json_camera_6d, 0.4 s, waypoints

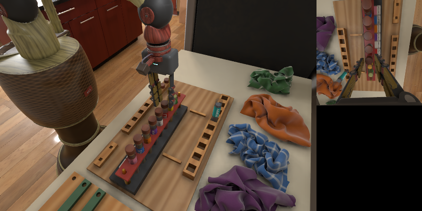R 19 -17 617, 9 74 67, -86 -28 42, 35. Camera 595, -4 -71 -70
{"arm": {"position": [0.019, -0.017, 0.617], "rotation": [-0.494, 0.619, -0.610, -0.864, -0.275, 0.421], "gripper": 0.035}}

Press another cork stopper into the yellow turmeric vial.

{"arm": {"position": [0.019, -0.029, 0.609], "rotation": [-0.494, 0.619, -0.611, -0.865, -0.275, 0.421], "gripper": 0.035}}
